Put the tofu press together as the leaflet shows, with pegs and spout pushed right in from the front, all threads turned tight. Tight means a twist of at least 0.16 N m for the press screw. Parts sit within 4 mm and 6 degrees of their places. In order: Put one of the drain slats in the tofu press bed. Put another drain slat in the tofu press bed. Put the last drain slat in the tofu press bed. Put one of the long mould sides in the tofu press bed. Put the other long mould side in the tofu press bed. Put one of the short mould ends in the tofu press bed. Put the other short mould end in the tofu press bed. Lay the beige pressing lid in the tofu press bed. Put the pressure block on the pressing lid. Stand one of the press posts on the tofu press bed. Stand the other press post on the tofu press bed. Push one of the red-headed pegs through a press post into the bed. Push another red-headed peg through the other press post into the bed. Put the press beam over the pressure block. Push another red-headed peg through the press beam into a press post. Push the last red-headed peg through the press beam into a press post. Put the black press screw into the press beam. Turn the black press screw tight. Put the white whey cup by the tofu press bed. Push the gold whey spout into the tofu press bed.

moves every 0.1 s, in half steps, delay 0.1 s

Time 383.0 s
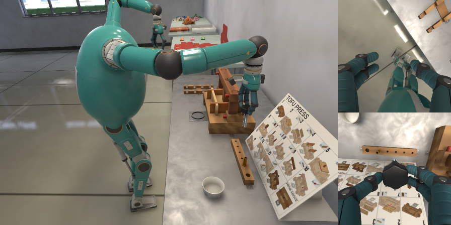C530 R571602433500600500484500599038t500472645i512527647m488527646e499551413 L476587629500600500571500430056t500537646i512464647m488464646e408512654

R505446592500454500500
R504454596500454500500
R506458600500454500500
R506460600500454500500
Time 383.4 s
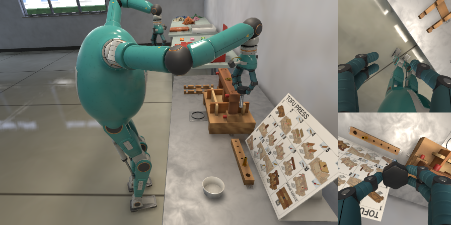C530 R572591454500600500451500587038t500472645i512527647m488527646e507550421 L476587629500600500571500430056t500537646i512464647m488464646e408512654

R506462600500454500500e542488554
R504466600500456500500e538474555
R505470602502456500500e533468558
R505474604502454500500e532470564
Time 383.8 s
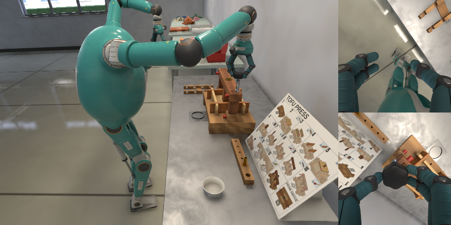C530 R573583477500600500424500565038t500472645i512527647m488527646e516546434 L476587629500600500571500430056t500537646i512464647m488464646e407513654

R505484604500454500500e533484570
R507490607500454500500e534494579
R507492607500454498500e527486580
R505494606500454498500e521480581
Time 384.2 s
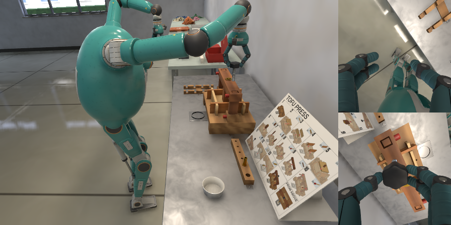C530 R575581500500600500406500534038t500472645i512527647m488527646e523542450 L476587629500600500571500430056t500537646i512464647m488464646e408513654

R504496600500456500500e519486582
R505504590502462500500e515496578
R504518561502474498500
R503528533500486498500
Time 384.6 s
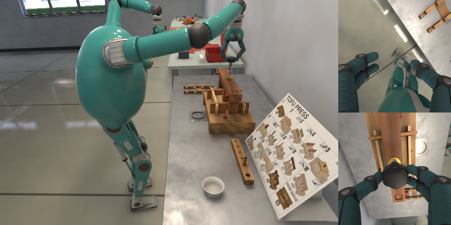C530 R576582520500600500400500507038t500472645i512527647m488527646e526541466 L476587630500600500571500430056t500537646i512464647m488464646e407513654

R500524510
hold
R500500500
hold
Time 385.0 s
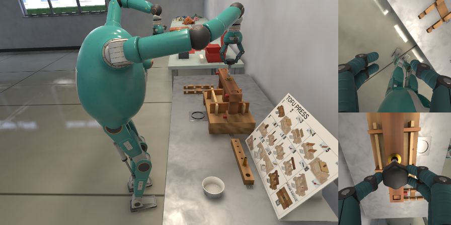C530 R576585521500600500400500505038t500472645i512527647m488527646e526543467 L476587629500600500571500430056t500537646i512464647m488464646e407513654

hold
R502504500498500502500
R502508500495500503500
R502510502495502503500
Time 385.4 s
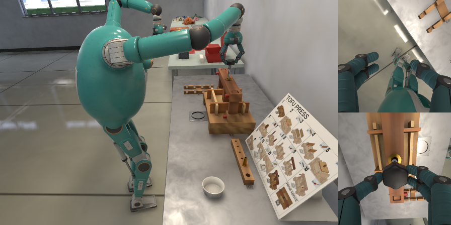C530 R576586521499600498400499505038t500472645i512527647m488527646e526543468 L476587629500600500571500430056t500537646i512464647m488464646e407513654

R504510503495502503500
R502510500
R500510500
R500510498
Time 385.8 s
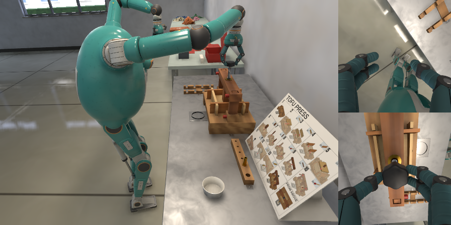C530 R576588521497600496400497505038t500472645i512527647m488527646e527544470 L476587629500600500571500430056t500537646i512464647m488464646e407513654

R500510500
R500510500
R500510500
R500510500
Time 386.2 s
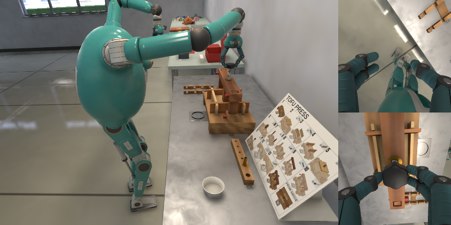C530 R577591521497600496400498505038t500472645i512527647m488527646e527545470 L476587629500600500571500430056t500537646i512464647m488464646e407513654

R500510500
R498510500
R498510500
R500510500
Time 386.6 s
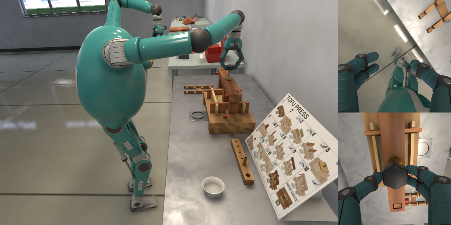C530 R576593521497600496400498505038t500472645i512527647m488527646e527547469 L476587629500600500571500430056t500537646i512464647m488464646e407513654

R500510500
R500510502
R500510500
R500510500
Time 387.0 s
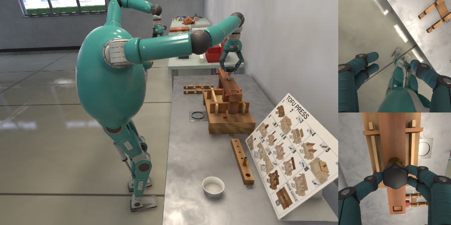C530 R576595521497600496400498505038t500472645i512527647m488527646e527548469 L476587629500600500571500430056t500537646i512464647m488464646e407513654

R500514500
R502500500
R502498500
hold
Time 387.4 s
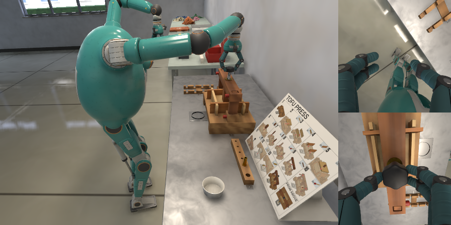C530 R576595521497600496400497505038t500472645i512527647m488527646e527548469 L476587629500600500572500430056t500537646i512464647m488464646e408513654

hold
hold
hold
R500500500500544500500
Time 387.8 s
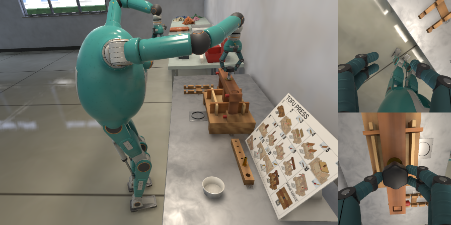C530 R576595521497600496400498505038t500472645i512527647m488527646e527548469 L476587629500600500571500430056t500537646i512464647m488464646e407513654

R500502498500590500500
R500502498500606500500
R500502498500606500500
R500502498500606500500e498498488
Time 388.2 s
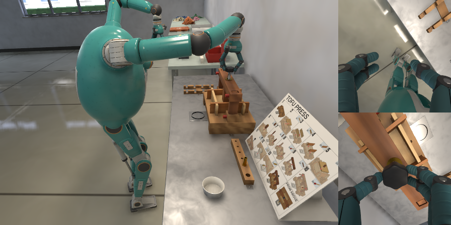C530 R576596521497600499429499570038t500472645i512527647m488527646e527549468 L476587629500600500571500430056t500537646i512464647m488464646e407513654

R500502498500608500500
R498502498500608500500
R498502498502608500500
R498502498502608500500e498498488
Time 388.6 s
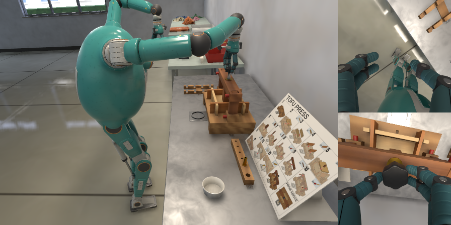C530 R576596521499600501502499600038t500472645i512527647m488527646e527549465 L476587629500600500571500430056t500537646i512464647m488464646e407513654

R498502498500608500500
R498500498500606500500
R498502498502606500500
R498502498502608500500
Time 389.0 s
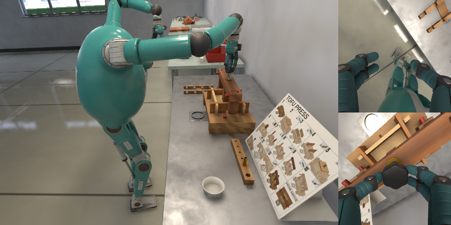C530 R576596521501600501574498567038t500472645i512527647m488527646e527549463 L476587629500600500571500430056t500537646i512464647m488464646e407513654

R498500498500608500500e499496496
R498502500500608500500
R500502500500606500500
R500502500500606500500
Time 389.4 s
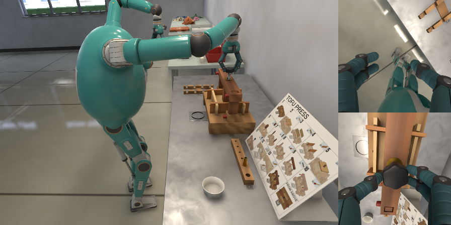C530 R575596521503600500600497493038t500472645i512527647m488527646e527549463 L476587629500600500571500430056t500537646i512464647m488464646e407513654

R500502502500606498500e500494502
R500502502500606498500
R500502500502608500500
R500502502500608500500
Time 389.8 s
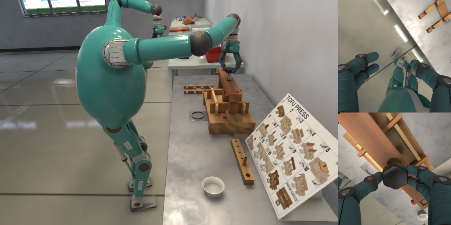C530 R575596521503600498564496423038t500472645i512527647m488527646e527549465 L476587629500600500571500430056t500537646i512464647m488464646e408513654

R500502502500608500500
R502502502500606500500e501496508
R502502500500600500500
R500502500500562500500
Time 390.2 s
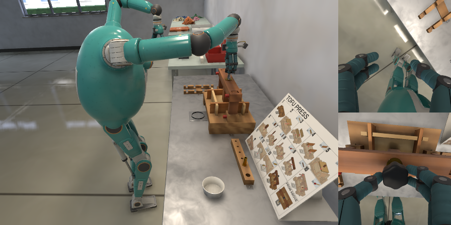C530 R576597521502600496490496401038t500472645i512527647m488527646e527548467 L476587629500600500571500430056t500537646i512464647m488464646e408513654

R500500500500522500500
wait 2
R500502502t500512497i500490498m500490498
Rt500499500i500499500m500499500
Rt500498500i500501500m500501500
Rt500498500i500502500m500502500
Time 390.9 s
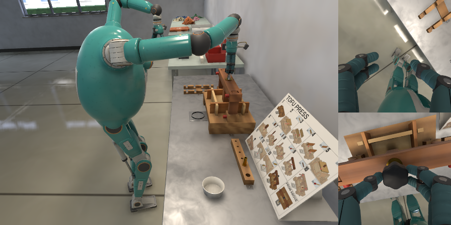C530 R576597521501600496481496402041t500471645i512528647m488528647e527548467 L476587629500600500571500430056t500537646i512464647m488464646e407513654

Rt500497500i500503500m500503500
R500500500t500493500i500508500m500507500
Ri500508499m500507500
Ri500505499m500505500
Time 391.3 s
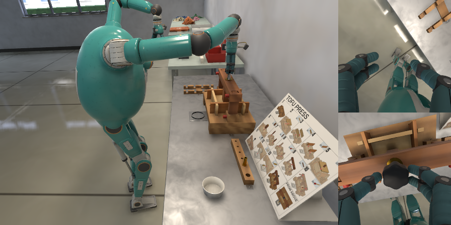C530 R576597521501600495481496402051t500466645i512534647m488533647e527549467 L476587629500600500571500430056t500537646i512464647m488464646e407513654

Ri500501500m500502500
hold
R500500500502476500500
R500498498504434503500
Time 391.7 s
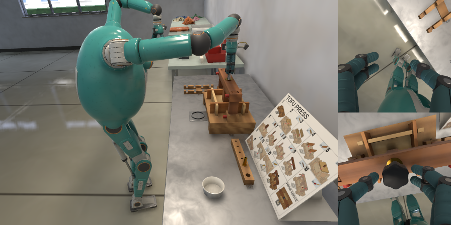C530 R576597521501600496483496401056t500463645i512537647m488536647e527549467 L476587629500600500571500430056t500537646i512464647m488464646e407513654

R503498496504404503500
R500500498502394502500e499498496
R500500500500392500500
R500500500500394500500
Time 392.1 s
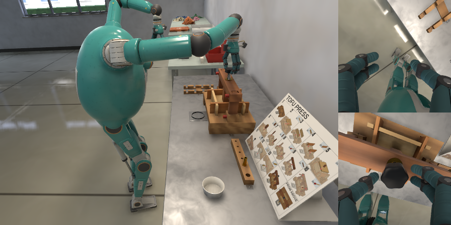C530 R576597521500600498552498414056t500463645i512536647m488536647e527549466 L476587629500600500571500430056t500537646i512464647m488464646e407513654

R500502498500394500500
R500500500500394500500e498496500
R500500500500394500500
R500498500500394500500
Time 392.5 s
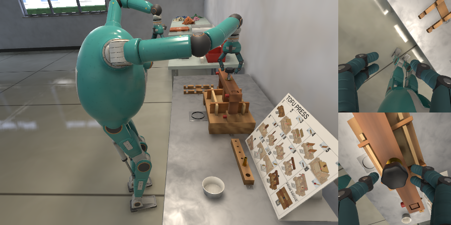C530 R576596521501600499598499478056t500463645i512536647m488536647e527548465 L476587629500600500571500430056t500537646i512464647m488464646e407513654

R498504498498394500500
R500500498498392500500
R500500500500394500500e500496500
R500500500500394500500
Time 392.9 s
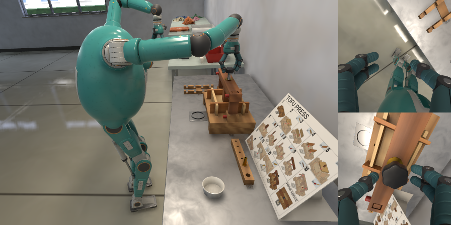C530 R576597520500600498584501555056t500463645i512536647m488536647e527549465 L476587629500600500571500430056t500537646i512464647m488464646e407513654

R500500500500392500500
R502500500500394500500
R502500500500394500500e500496500
R500500500498394500500
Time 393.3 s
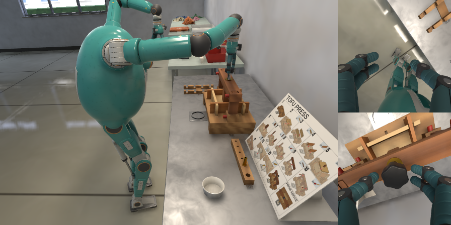C530 R576597520500600499518501598056t500463645i512536647m488536647e527549465 L476587629500600500571500430056t500537646i512464647m488464646e407513654

R500500500498394500500
R500500500500394500500
R502500500500394500500
R502500500500394500500e500496500
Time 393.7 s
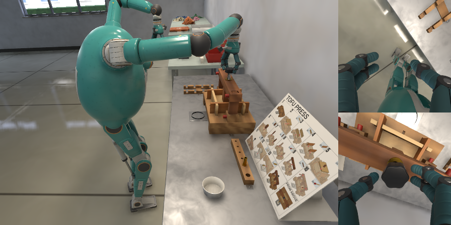C530 R576597520500600498442501581056t500463645i512536647m488536647e527549466 L476587629500600500571500430056t500537646i512464647m488464646e407513654

R500500502500394500500
R500500500500394500500
R500500500500392498500
R500500502500394498500e498496500
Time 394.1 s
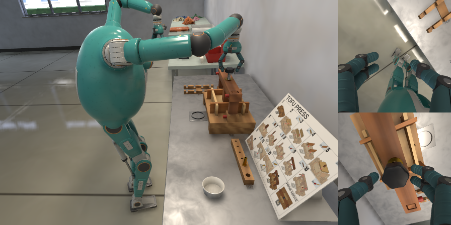C530 R576597521500600499401500515056t500463645i512536647m488536647e527549466 L476587629500600500571500430056t500537646i512464647m488464646e407513654

R500500502500418500500t500508501i500491500m500492500
R500498500500460500500t500512501i500488500m500488500
Rt500512500i500488500m500488500
Rt500502499i500498499m500498499
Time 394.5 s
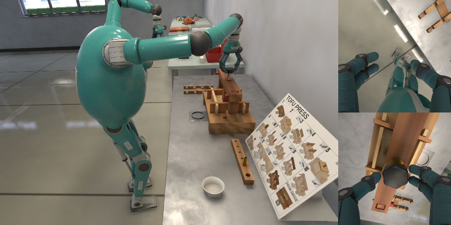C530 R576597521500600499406500467041t500470646i512529647m488529647e527549466 L476587629500600500571500430056t500537646i512464647m488464646e408512654

Rt500510497i500492498m500493498
Rt500519493i500485495m500486496
R500500500t500524491i500482494m500483495
hold
Rt500524492i500481495m500481495
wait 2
R500500500500548500500
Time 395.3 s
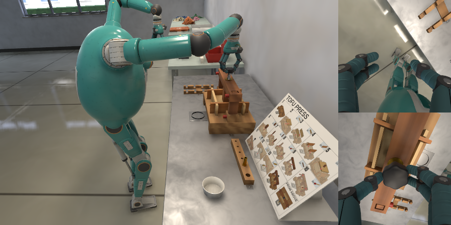C530 R576597521500600499406500467038t500472645i512527646m488528646e527549466 L476587629500600500571500430056t500537646i512464647m488464646e407512654

R500502500500596500500
R500502500500612500500
R500502500500614500500e500496498
R500502500500616500500
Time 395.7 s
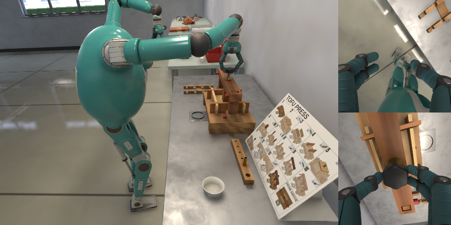C530 R576597521501600498410501544038t500472645i512528646m488528646e527549466 L476587629500600500571500430056t500537646i512464647m488464646e408513654

R500502500500616500500
R500502500500614500500
R500502500500614500500
R500502500500616500500e500496498
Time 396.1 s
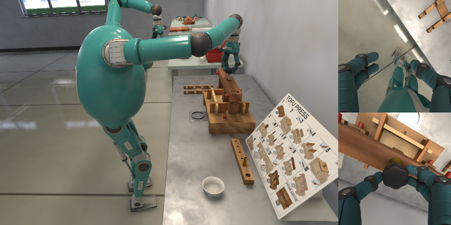C530 R576597520500600498475502597038t500472645i512527646m488528646e527550466 L476587629500600500571500430056t500537646i512464647m488464646e407513654

R500502500500616500500
R500502500500614500500
R500502500500614500500
R500502500500616500500
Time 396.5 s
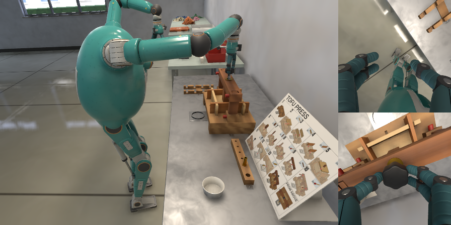C530 R576597520500600498558502582038t500472645i512527646m488528646e527550466 L476587629500600500571500430056t500537646i512464647m488464646e407513654

R500502500500616500500e498498500
R500502500500614500500
R500502500502614500500
R500502500502616500500
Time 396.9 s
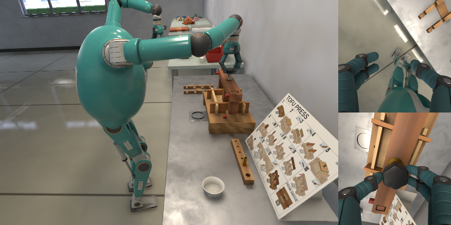C530 R576598521500600498600500509038t500472645i512528647m488528646e527550466 L476587629500600500571500430056t500537646i512464647m488464646e407513654

R502502500500616500500e500498498
R502502500500614500500
R500502500500614500500
R500502500500614500500
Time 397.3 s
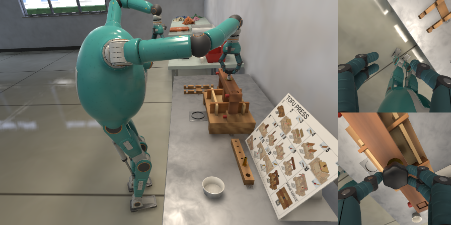C530 R576598521500600499571499429038t500472645i512527647m488527646e527550465 L476587629500600500571500430056t500537646i512464647m488464646e407513654

R502502500500616500500e498498502
R502502500500614500500
R502502500500606500500
R500502500502568500500
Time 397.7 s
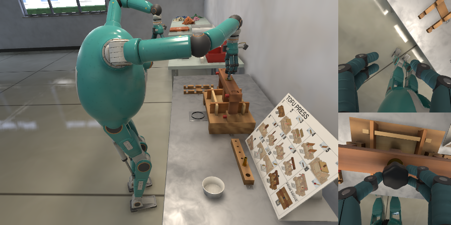C530 R576598521500600499495499400038t500472645i512527647m488527646e527550466 L476587629500600500571500430056t500537646i512464647m488464646e407513654

hold
R500502500500504500500
hold
hold
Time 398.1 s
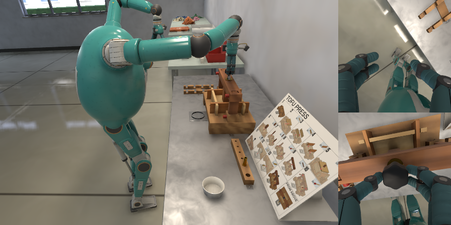C530 R576598521500600499483499401040t500471645i512528647m488528646e527550466 L476587629500600500571500430056t500537646i512464647m488464646e408513654

Rt500518494i500485496m500486496
Rt500506499i500495499m500495499
Rt500499500i500501500m500501500
Rt500498500i500502500m500502500
Rt500497500i500503500m500503500
Rt500496500i500504500m500504500
Rt500493500i500507500m500507500
R500498500m500505500
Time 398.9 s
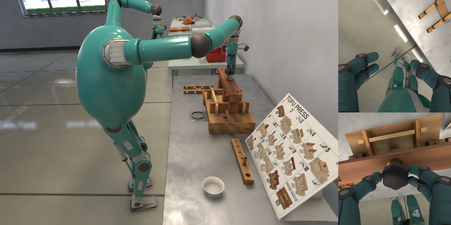C530 R576598521500600499483499401048t500467645i512532647m488532646e527550466 L476587629500600500571500430056t500537646i512464647m488464646e407513654

hold
Ri500501500
R500500500500492500500m500501500
R500500500498456500500
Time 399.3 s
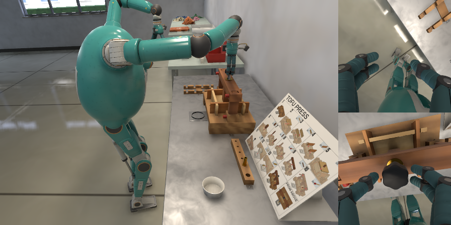C530 R576598521501600499484499401056t500463645i512536647m488536646e527550466 L476587629500600500571500430056t500537646i512464647m488464646e407513654

R500500500498416500500e500494502
R500500500498398500500
R500498498500396500500
R498502500500394502500
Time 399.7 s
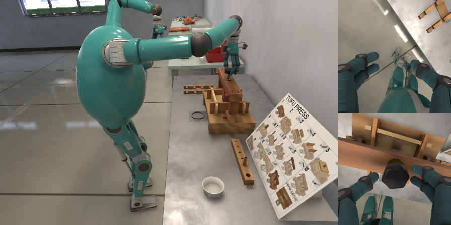C530 R576598521501600498544498410057t500462645i512536647m488536646e527550466 L476587629500600500571500430056t500537646i512464647m488464646e407513654

R500500500500394500500
R500500500500394500500e500494498
R500500498500394500500
R500500500500394500500
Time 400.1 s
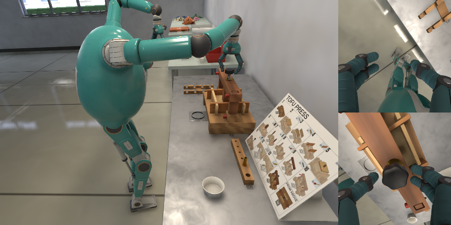C530 R576598521500600498595499470057t500462645i512536647m488536646e527549465 L476587629500600500571500430056t500537646i512464647m488464646e407513654

R500500500498394500500
R500502500498394500500
R500500500500394500500e500496500
R500500498500394502500
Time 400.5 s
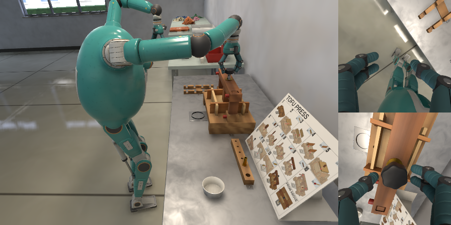C530 R576598521501600498588500548057t500462645i512536647m488536646e527550465 L476587629500600500571500430056t500537646i512464647m488464646e407513654

R500498498500394500500
R500502500500392500500
R502500500500394500500e500496502
R502500500500394500500
